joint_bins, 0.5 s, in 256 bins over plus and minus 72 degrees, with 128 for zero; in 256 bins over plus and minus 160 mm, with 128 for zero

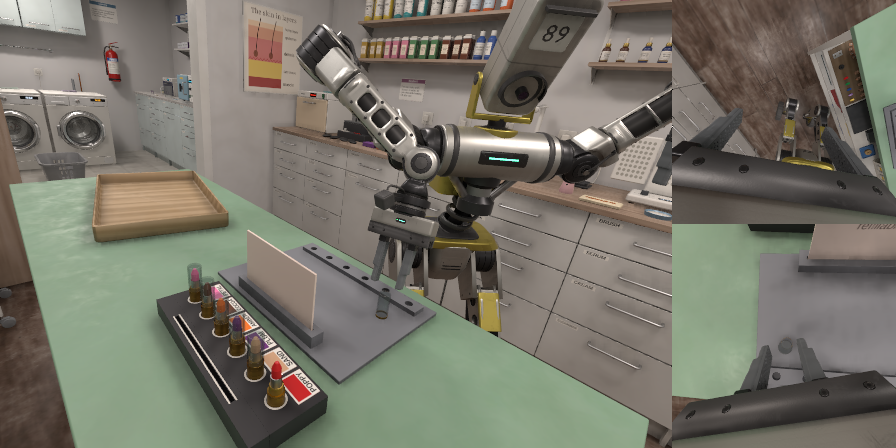R joints -25 132 15 137 -97 56 105, 359 -301 89, 28 -20 -94, -57 -82 0, 36. L joints -17 136 46 110 138 -92 46, 337 222 305, 0 0 -100, 0 -100 0, 110. Torso joints 326. Base. Camera 884 -457 398, -92 9 -37, 6 99 9

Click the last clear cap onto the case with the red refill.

126 128 127 128 125 127 130 84 128 128 128 128 128 128 128 255 128 128 128 128
